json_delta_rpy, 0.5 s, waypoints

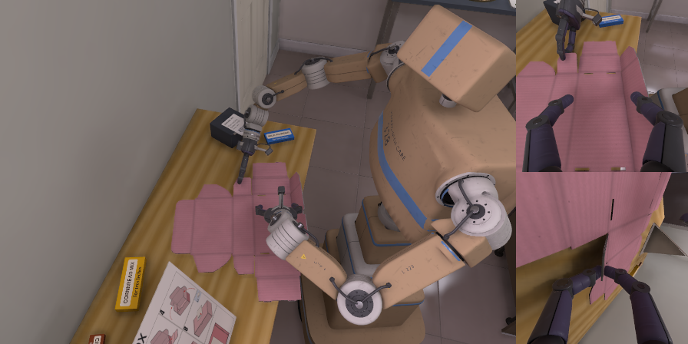R 518 -166 28, 28 76 -59, 0 61 79, 0, tips 0 -5 144, 0 8 145. L 405 3 101, -1 -74 -67, -100 0 1, 88, tips 0 52 146, 0 -52 147. Base. Camera 505 668 1067, -4 -64 -77, -100 5 1

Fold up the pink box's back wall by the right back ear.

{"right": {"position": {"x": -0.3, "y": 0.3, "z": 0.2}, "rotation": {"roll": -0.1, "pitch": 0.0, "yaw": 0.0}, "thumb": {"thumb_x": 0.0, "thumb_y": 26.0, "thumb_z": -17.0}, "index": {"index_x": 0.0, "index_y": -42.0, "index_z": -34.0}}, "left": {"position": {"x": 1.6, "y": -16.3, "z": -30.8}, "rotation": {"roll": 0.0, "pitch": -0.2, "yaw": -0.3}, "thumb": {"thumb_x": 0.0, "thumb_y": 0.1, "thumb_z": 0.0}, "index": {"index_x": 0.0, "index_y": -0.6, "index_z": 0.2}}, "base": {"forward": 0.1, "left": 0.1, "turn_left": 0.0}}
